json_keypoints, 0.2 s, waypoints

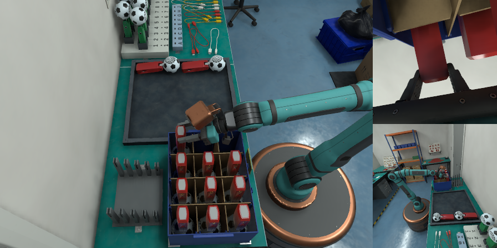R 633 68 238, 93 7 -37, -7 100 0, 48. Base. Camera 596 547 1014, 2 -55 -83, -100 -4 0
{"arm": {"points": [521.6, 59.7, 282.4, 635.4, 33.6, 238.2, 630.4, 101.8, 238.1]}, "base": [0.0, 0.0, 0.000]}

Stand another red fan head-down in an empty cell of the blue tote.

{"arm": {"points": [522.0, 59.9, 259.7, 635.2, 38.7, 215.0, 631.0, 96.9, 214.9]}}
